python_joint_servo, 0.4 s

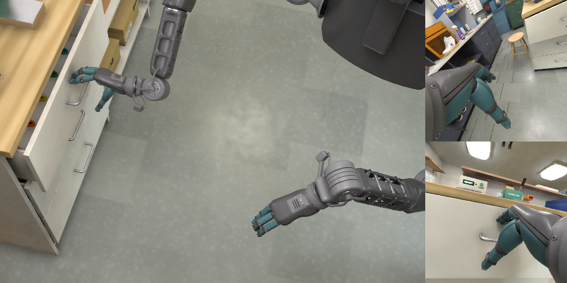R joints 20 75 -59 90 -17 -81 151, 475 -687 132, 52 -57 -64, -3 -76 65, 96, tips 15 -12 123, 21 103 125, 4 104 126, -13 107 122. L joints 38 14 -34 106 36 -86 12, 546 11 267, -1 -12 -99, -81 58 -6, 96, tips 15 12 123, 21 -106 124, 4 -106 125, -13 -107 122. Torso joints 470. Base. Camera 1135 158 1620, -43 -25 -87, -56 83 3
right.servo_j([0.351, 1.302, -1.032, 1.575, -0.294, -1.409, 2.632])
right.gripper.move(0.096)
right.move_thumb(0.015, -0.012, 0.123)
right.move_index(0.021, 0.103, 0.125)
right.move_middle(0.004, 0.104, 0.126)
right.move_ring(-0.013, 0.107, 0.122)
left.servo_j([0.656, 0.240, -0.588, 1.843, 0.623, -1.498, 0.205])
left.gripper.move(0.096)
left.move_thumb(0.015, 0.012, 0.123)
left.move_index(0.021, -0.106, 0.124)
left.move_middle(0.004, -0.106, 0.125)
left.move_ring(-0.013, -0.107, 0.122)
torso.move(0.470)
base.move(0.000, 0.000, 0.000)

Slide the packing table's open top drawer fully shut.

right.servo_j([0.422, 1.282, -1.057, 1.404, -0.290, -1.256, 2.633])
right.move_index(0.021, 0.106, 0.124)
right.move_middle(0.004, 0.110, 0.125)
left.servo_j([0.658, 0.238, -0.588, 1.842, 0.623, -1.499, 0.206])
